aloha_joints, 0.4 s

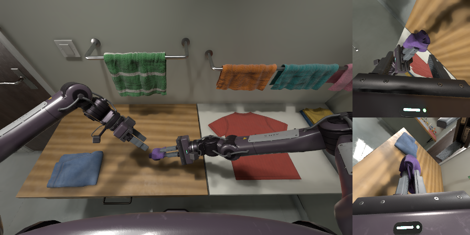R joints 73 39 -126 100 15 22 -170, 393 55 967, 0 95 -31, 67 23 71, 12. L joints 49 56 -54 101 -79 23 71, 403 130 1039, -25 -69 -68, 77 29 -57, 74. Torso joints 850. Base. Head 0 52. Camera 131 1 1554, 61 0 -79, 0 -100 0
[0.848, 0.974, -0.942, 1.767, -1.381, 0.399, 1.240, 0.67, 1.271, 0.679, -2.205, 1.743, 0.253, 0.386, -2.974, 0.11, 0.850, 0.000, 0.000, 0.000, 0.002, 0.907]

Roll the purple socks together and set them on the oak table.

[1.078, 0.878, -1.191, 1.719, -1.418, 0.349, 1.090, 0.72, 1.283, 0.668, -2.213, 1.744, 0.240, 0.368, -2.992, 0.08, 0.850, 0.000, 0.000, 0.000, 0.002, 0.905]
